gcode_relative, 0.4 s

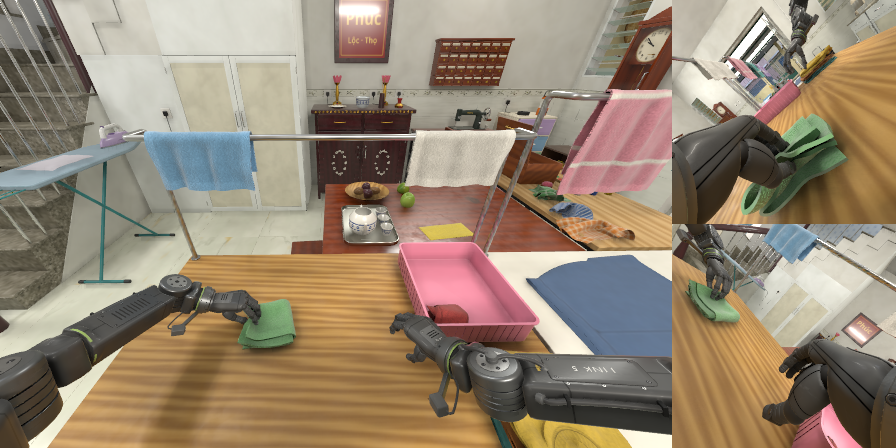R 456 -144 882, 36 20 -91, 80 43 41, 45, tips 12 11 105, 18 68 106, 4 68 105, -11 68 102, -23 69 92. L 561 227 813, 6 -41 -91, -13 90 -42, 4, tips 14 -33 103, 20 -50 107, 3 -51 107, -10 -44 101, -23 -42 92. Base. Head 0 32. Camera 143 0 1382, 85 0 -53, 0 -100 0

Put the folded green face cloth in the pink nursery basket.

T1 G91 G1 X0.0 Y0.0 Z0.0 A0.0 B0.0 C0.0 S44.9
T2 G91 G1 X0.1 Y-0.8 Z-1.7 A0.0 B0.0 C0.0 S17.6
T2 M100 (thumb) -4.3 42.5 15.5
T2 M100 (index) 1.4 -35.4 9.2
T2 M100 (middle) -0.1 -23.8 4.4
T2 M100 (ring) -1.2 -20.7 2.7
T2 M100 (little) -2.3 -22.5 1.2
